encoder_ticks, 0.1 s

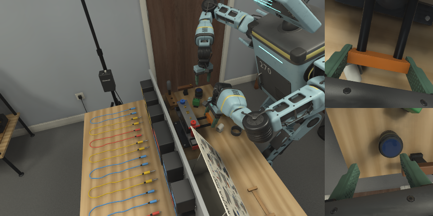R joints 140 64 -145 134 -101 60 -27, 334 -310 123, 0 0 -100, 100 7 0, 69. L joints 91 10 -99 104 52 -86 -81, 406 -27 67, 28 0 -96, 0 -100 0, 87. Torso joints 452. Base. Camera 790 719 937, -12 -73 -68, -96 25 -9
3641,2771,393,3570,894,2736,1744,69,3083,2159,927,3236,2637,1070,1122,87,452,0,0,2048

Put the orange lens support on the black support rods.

3641,2771,393,3570,894,2736,1744,69,3084,2159,927,3232,2637,1072,1119,77,452,0,0,2048
